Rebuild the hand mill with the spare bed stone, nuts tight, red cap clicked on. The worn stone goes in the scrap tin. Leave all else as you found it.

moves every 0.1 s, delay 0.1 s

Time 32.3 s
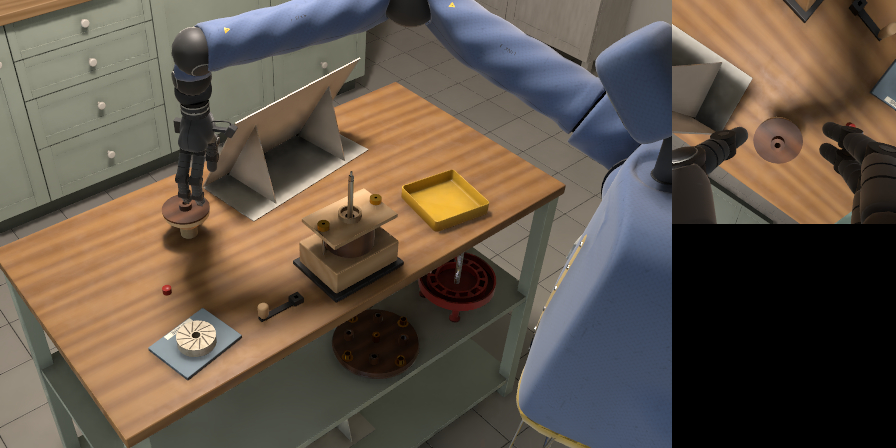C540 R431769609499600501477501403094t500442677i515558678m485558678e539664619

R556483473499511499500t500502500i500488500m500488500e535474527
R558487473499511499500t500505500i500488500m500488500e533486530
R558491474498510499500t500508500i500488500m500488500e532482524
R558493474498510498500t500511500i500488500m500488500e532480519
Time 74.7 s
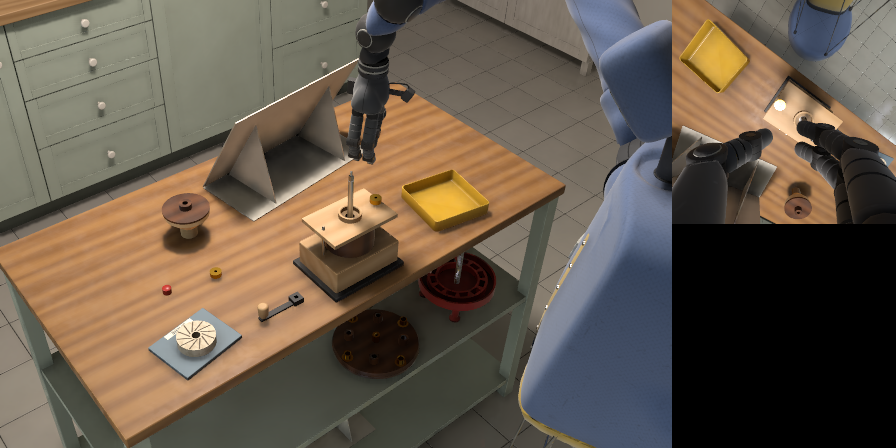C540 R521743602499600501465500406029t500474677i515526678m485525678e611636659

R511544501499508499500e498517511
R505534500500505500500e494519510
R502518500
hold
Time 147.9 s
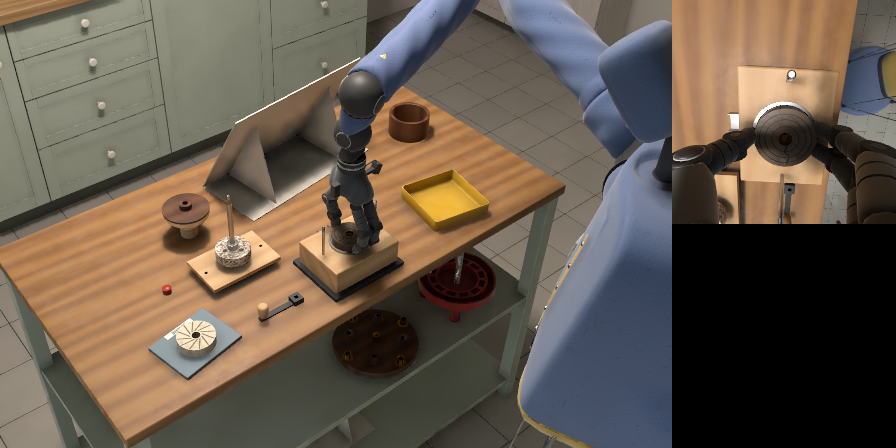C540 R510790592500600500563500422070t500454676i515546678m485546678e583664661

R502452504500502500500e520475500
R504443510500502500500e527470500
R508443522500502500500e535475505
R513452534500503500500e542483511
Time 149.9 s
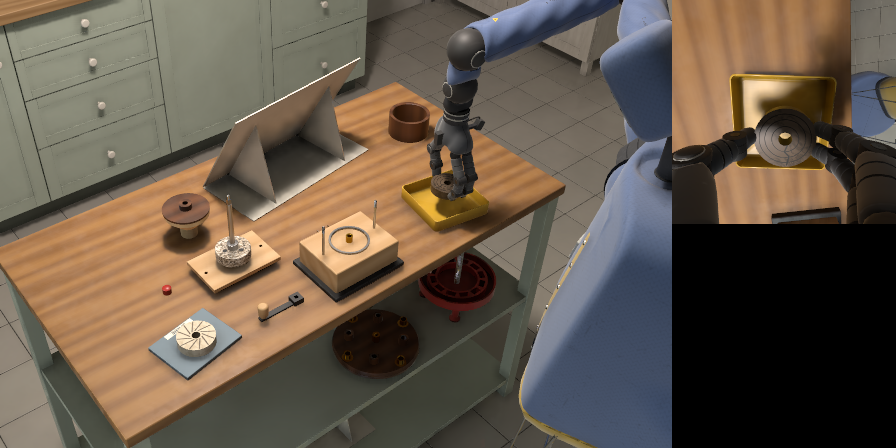C540 R571796646499600500546500411070t500454676i515546678m485546678e667682684

hold
hold
R498508502
R497518504501499500500
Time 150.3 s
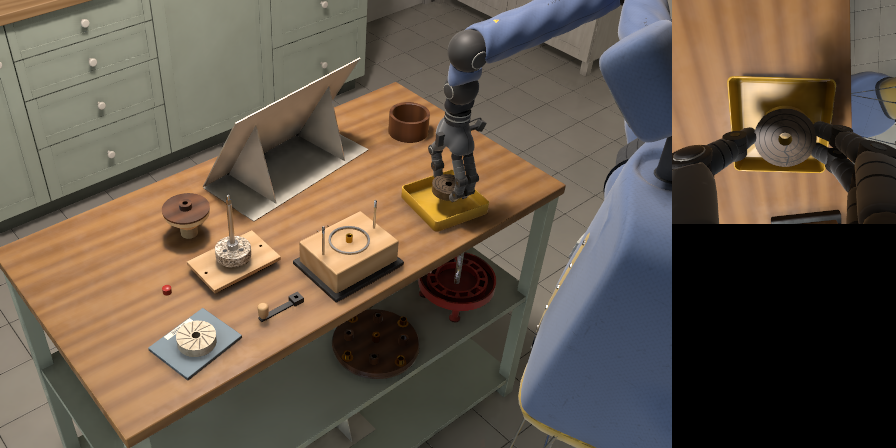C540 R571797646499600500546500411070t500454676i515546678m485546678e668683684

R498522503e494507502
R499520500500499500500e494506501
R500514499
R501508498
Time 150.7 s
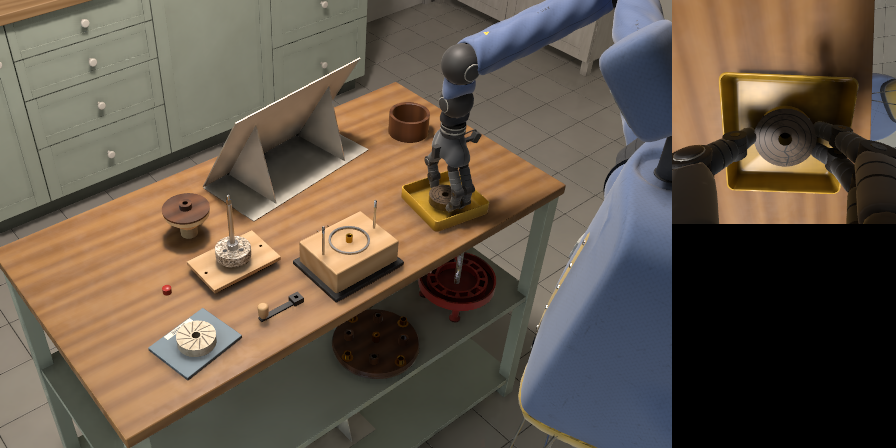C540 R570807647500600500547500412070t500454676i515546678m485546678e664685685

R501503499
R501501499
hold
hold
Rt500513498i500489499m500490499
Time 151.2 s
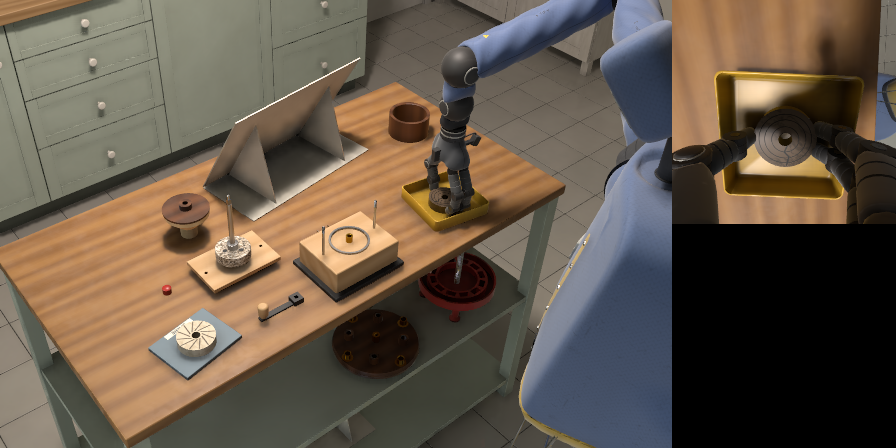C540 R570808647500600500547500412071t500453676i515547678m485547678e664686685

Rt500499500i500499500m500499500
R501500498t500498500i500501500m500501500
Rt500498500i500503500m500503500
R500499499t500497500i500504500m500504500
R500495499t500500499i500501500m500501500
R501482498t500493500i500506500m500506500
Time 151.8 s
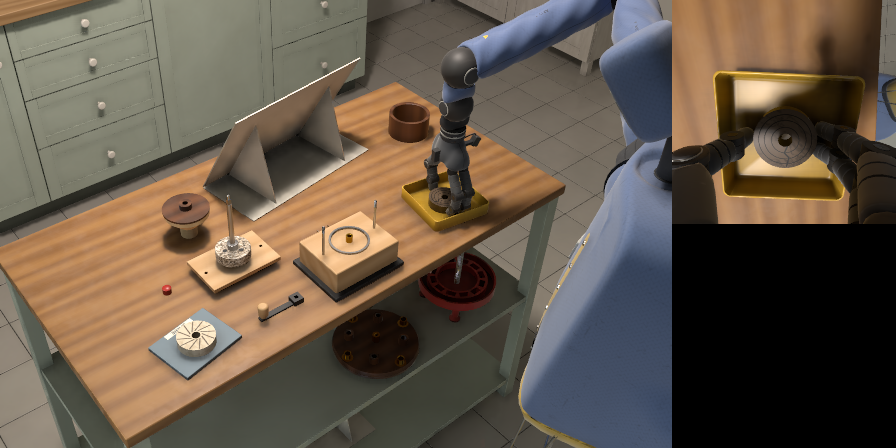C540 R570808647500600500547500412078t500450676i515550678m485550678e664686685

R499469497
R491460491e497483497
R482458483e482474496
R468464471500499499500e461469495
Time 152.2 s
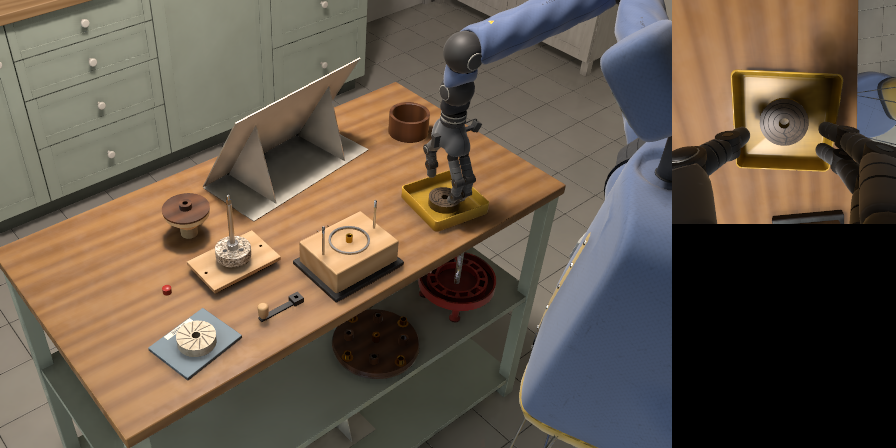C540 R568795645499600500547500412089t500444676i515555678m485555678e665682684

R457473463500498499500e446469494
R452481458500498500500e437472490
R451487456500498500500e436476488
R452491456e435482485
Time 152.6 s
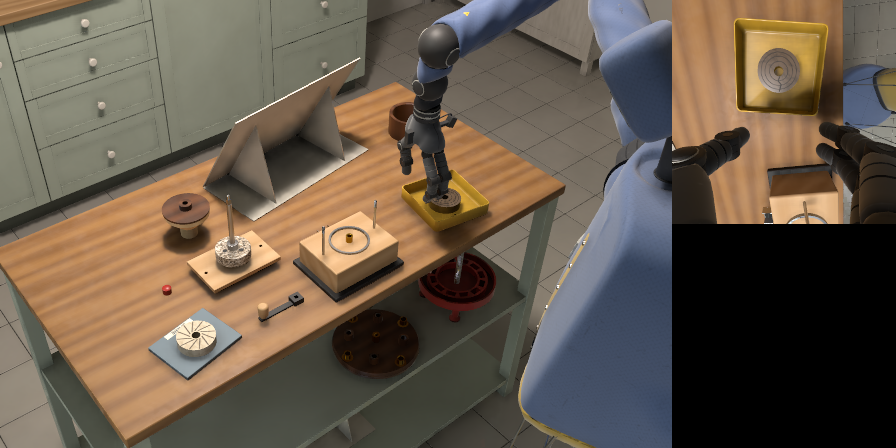C540 R549785630500600501549501413089t500443676i515555678m485555678e642668681

R451493456499498501500e438486483
R451496456499498501500e438490480
R451498456499498501500e439492477
R450500456499498501500
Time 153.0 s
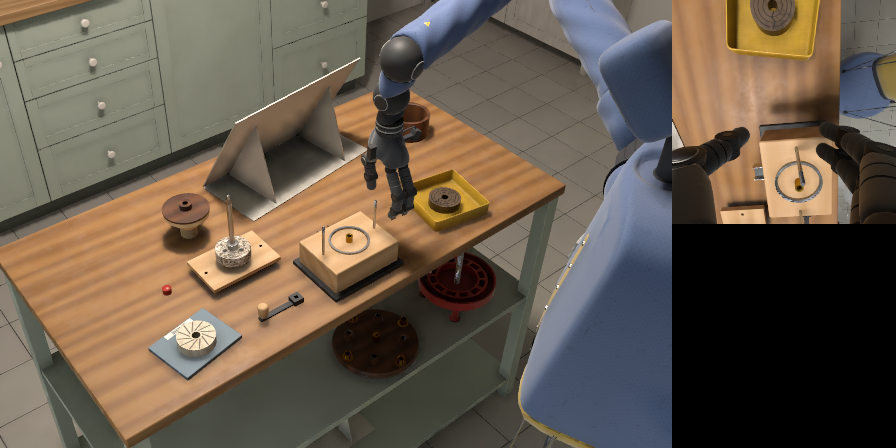C540 R528783611501600501551500414089t500443676i515555678m485555678e612659672

R450500456500497501500
R451502456500497501500e443501471
R450502456499498501500e446502469
R450502456499498501500e448504467
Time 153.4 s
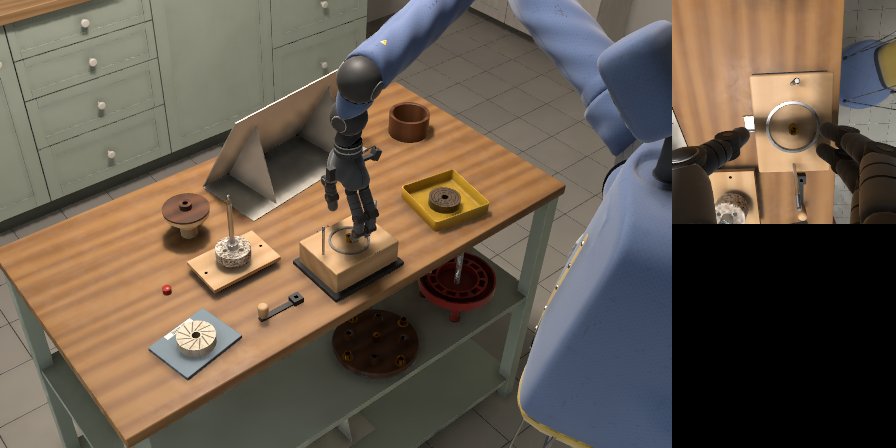C540 R506783593501600501555500416089t500443676i515555678m485555678e585657660

R450503456500498501500e450506465
R451505456500498501500e452508464
R451505457500497501500e454509462
R451505457e456510460
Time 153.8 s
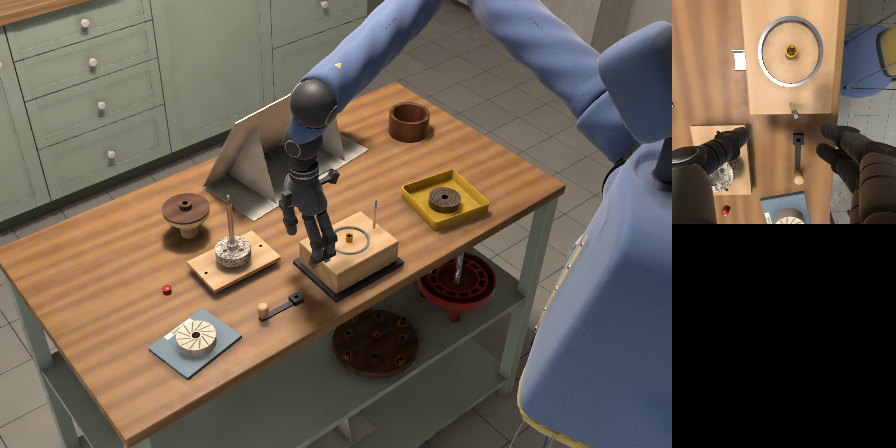C540 R484785574501600500557499418089t500443676i515555678m485555678e562658643

R451506457500498502500e458511457
R451506456500498502500e460512455
R451506457500498501500e461514453
R450507457500498501500e463515450
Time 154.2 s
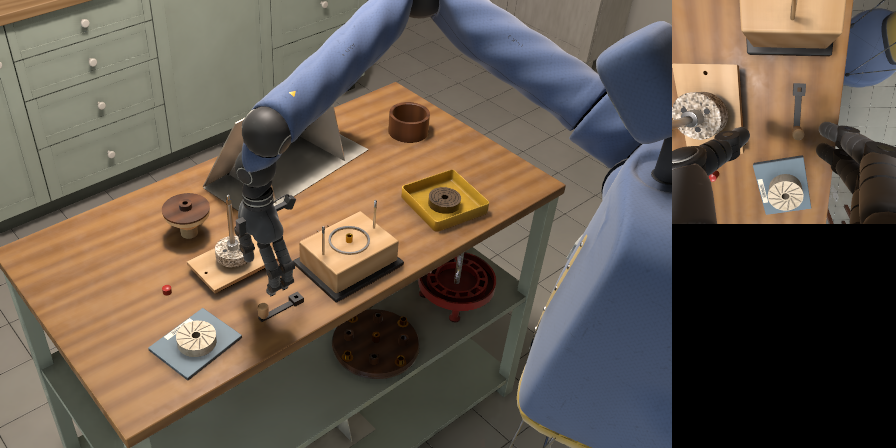C540 R463788555501600500560499420089t500443676i515555678m485555678e543662623

R450508457500498502500e465516448
R453508458
R456506462501499502500
R465506470
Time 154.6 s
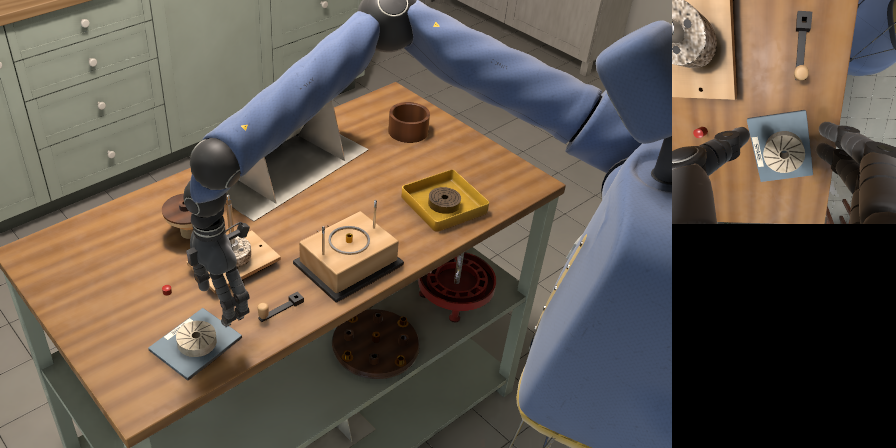C540 R442792537501600500562499421089t500443676i515555678m485555678e527668601

R475504479
R487501490
hold
hold
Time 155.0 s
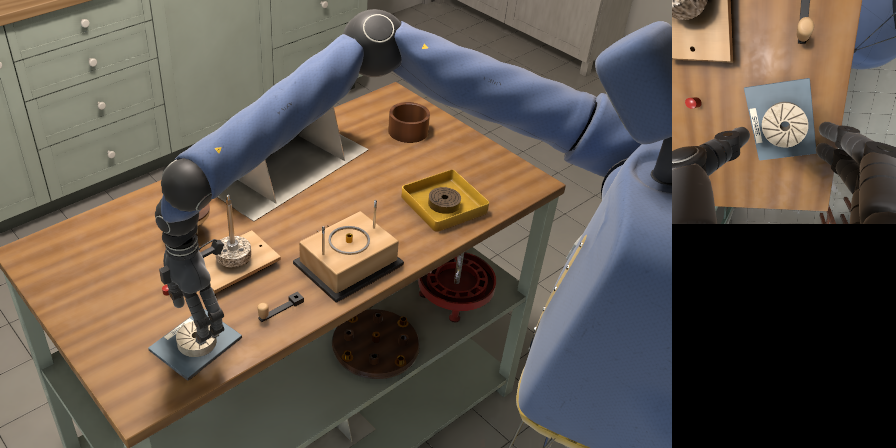C540 R432794529501600501562500422089t500443676i515555678m485555678e520673586

hold
hold
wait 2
R501500500
hold
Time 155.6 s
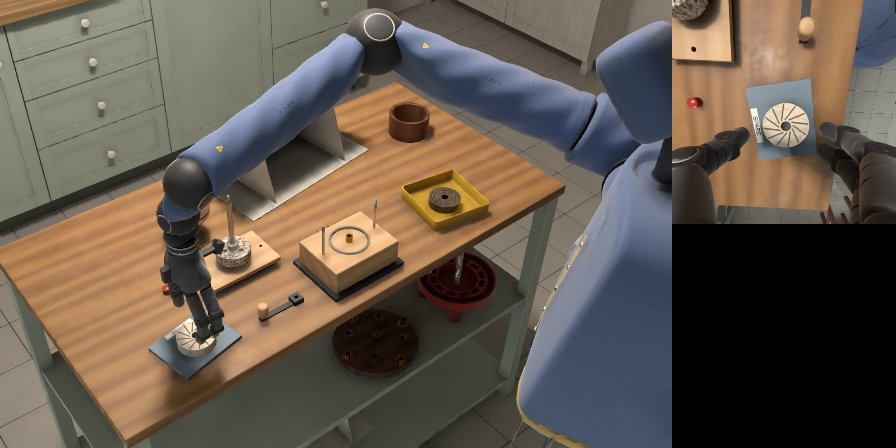C540 R432794529500600500562500422089t500443676i515555678m485555678e521672587

hold
hold
R501508499
R502517499
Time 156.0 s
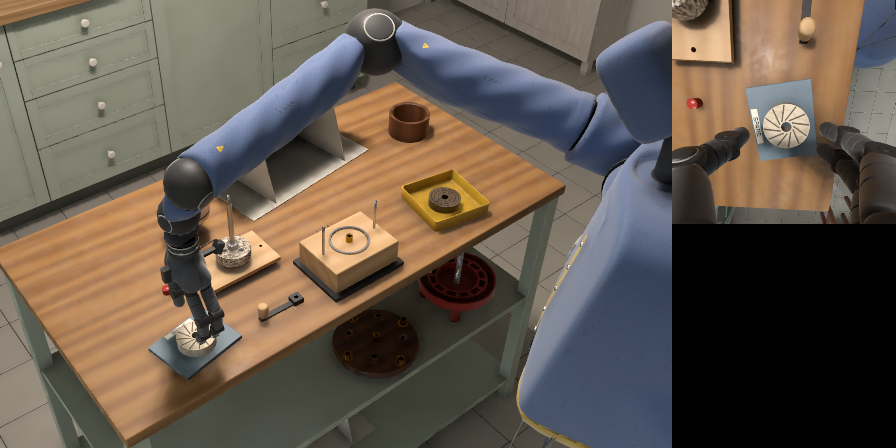C540 R432794530500600500562500422089t500443676i515555678m485555678e521673587

R502522498
R501521498t500505500i500495500m500495500e496514498
R501518499t500504500i500497500m500497500e496512497
R501512500500499500500t500512500i500491500m500491500
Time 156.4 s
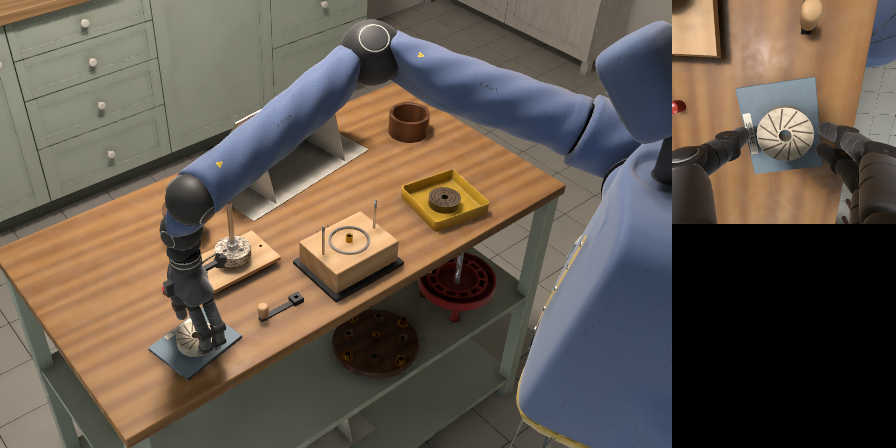C540 R433804530500600500562500422085t500446676i515553678m485553678e519678587

R501505499t500503500i500498500m500498500
Rt500511499i500490500m500490500
R501499499t500497500i500501500m500501500
Rt500500501i500500501m500499500
Rt500510499i500494499m500493499
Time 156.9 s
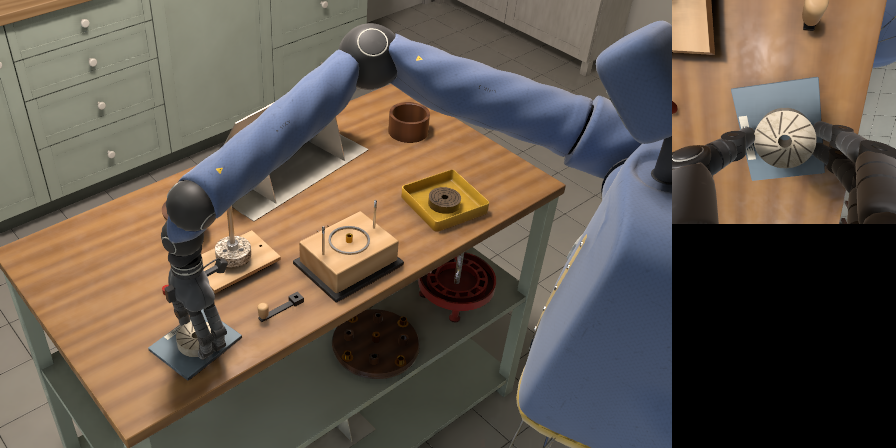C540 R433806530500600500563500422075t500451676i515548678m485549678e519680587

Rt500521496i500485498m500485498
Rt500527494i500480497m500479497
hold
Rt500526494i500479497m500478497
hold
Ri500480497
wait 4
R501498498
hold
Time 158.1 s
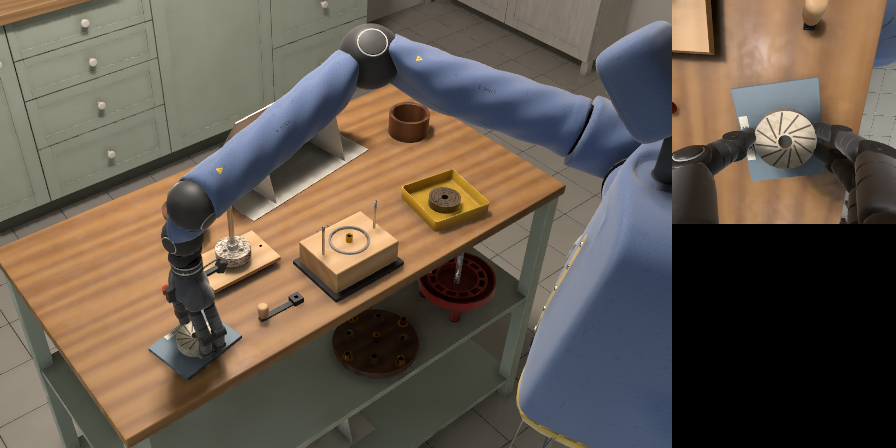C540 R433807530500600500563500422071t500453676i515546678m485548678e519680587

hold
hold
R501486500
R504474502
R514465510
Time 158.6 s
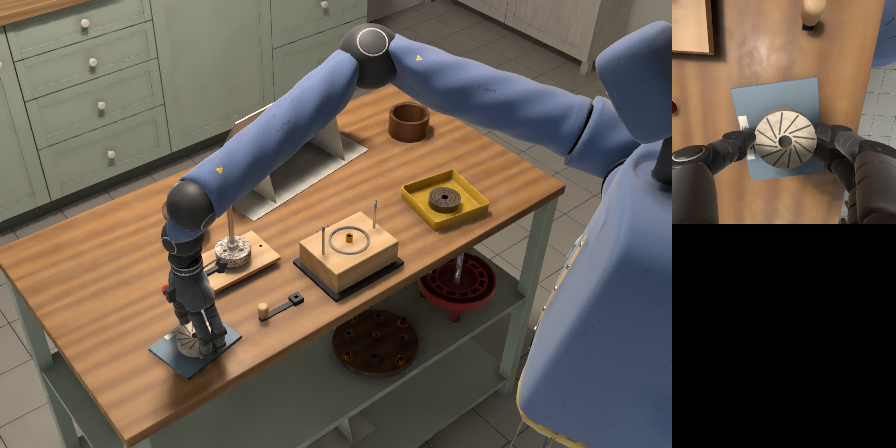C540 R433805529500600500563500422071t500454676i515546678m485548678e519679587

R525463519
R533459527e524470537
R539458531e529469541
R541458533e532470542
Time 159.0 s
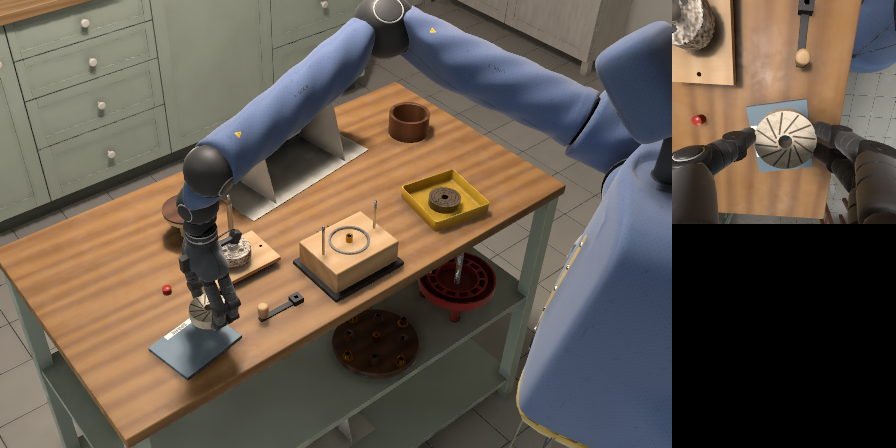C540 R442790537499600501563501422071t500454676i515546678m485548678e527667599

R542460533e534472541
R543462534e535475540
R543464534e538477539
R544466535e540479538
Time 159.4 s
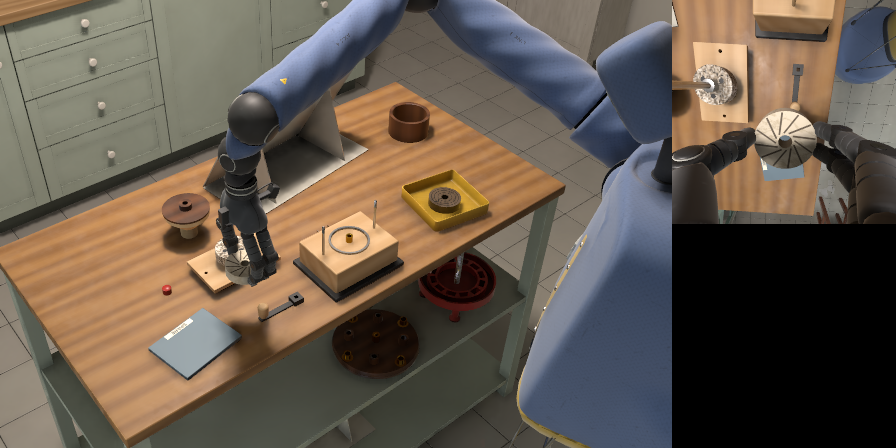C540 R460773552499600501563501422071t500454676i515546678m485548678e543654618

R546469536e542481537
R547472537e544484537
R548477537e546488537
R549484539e547493538
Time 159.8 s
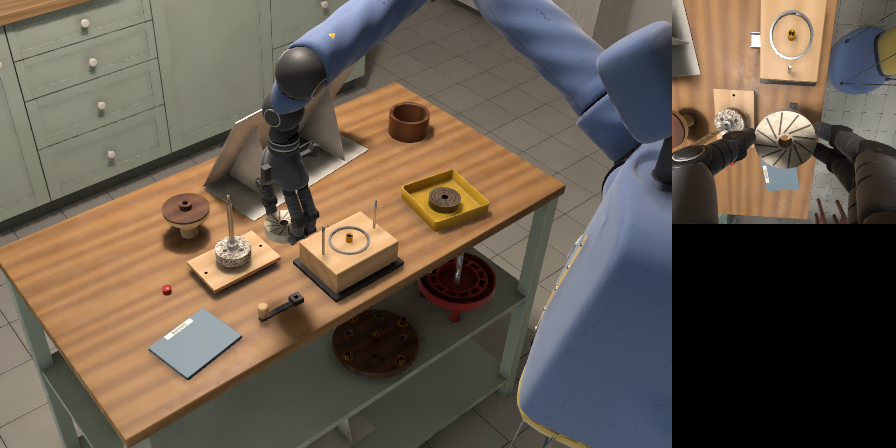C540 R480760568499600501563501422071t500454676i515546678m485548678e562644634

R550493540e548495536
R548511537e543500531
R542527533e534511529
R531543524e517524526
